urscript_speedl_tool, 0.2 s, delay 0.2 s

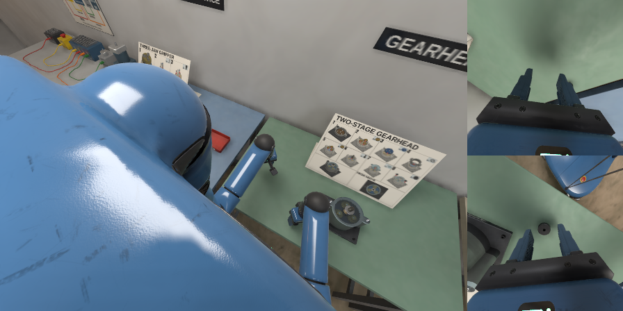R 270 811 198, 0 100 0, -99 0 -14, 50. L 151 768 457, 16 97 19, -97 19 -14, 50. Base. Head 52 57. Camera 852, 0 84 55, 100 0 0

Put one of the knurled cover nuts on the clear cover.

speedl(in_tool([0.000, 0.000, 0.000, 0.00, 0.00, 0.00]), a=5) # right
rq_move(120) # right
speedl(in_tool([-0.110, 0.105, 0.067, -0.34, 0.27, -0.38]), a=5) # left
rq_move(119) # left
set_base([0.000, 0.000, 0.00])
set_head([0.00, 0.00])
